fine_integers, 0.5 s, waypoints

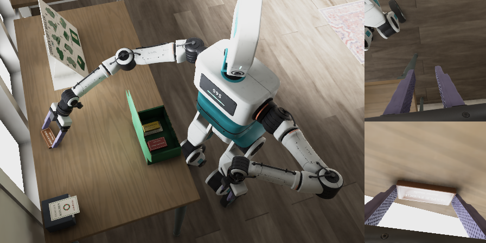R 728 -491 18, 58 -8 -81, 15 99 0, 109. L 329 290 152, 0 0 -100, 34 94 0, 40. Base. Camera 868 493 1514, -39 -36 -85, -74 67 6
72769,-49050,1781,1832,25102,-587,10910,32937,28976,15172,5472,30889,-15,4042,0,0,0

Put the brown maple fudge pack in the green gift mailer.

72574,-49088,6779,1851,25100,-606,9500,32944,28997,15161,5472,30888,-13,4042,0,1,0
